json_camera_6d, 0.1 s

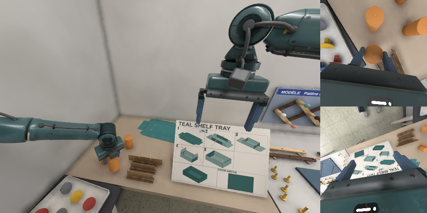R 166 41 311, 0 89 45, -96 -13 25, 110. L -239 253 578, -19 74 65, 77 -30 57, 51. Base. Head 16 27. Camera 1446, 0 -89 -45
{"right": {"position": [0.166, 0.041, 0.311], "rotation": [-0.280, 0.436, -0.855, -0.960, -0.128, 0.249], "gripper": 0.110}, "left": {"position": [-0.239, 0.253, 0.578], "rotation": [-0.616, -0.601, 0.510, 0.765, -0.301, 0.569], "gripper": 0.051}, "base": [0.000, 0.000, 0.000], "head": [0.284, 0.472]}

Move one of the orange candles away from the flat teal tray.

{"right": {"position": [0.166, 0.041, 0.311], "rotation": [-0.280, 0.436, -0.855, -0.960, -0.128, 0.249], "gripper": 0.110}, "left": {"position": [-0.245, 0.268, 0.581], "rotation": [-0.628, -0.595, 0.501, 0.754, -0.309, 0.579], "gripper": 0.043}, "base": [0.000, 0.000, 0.000], "head": [0.284, 0.472]}
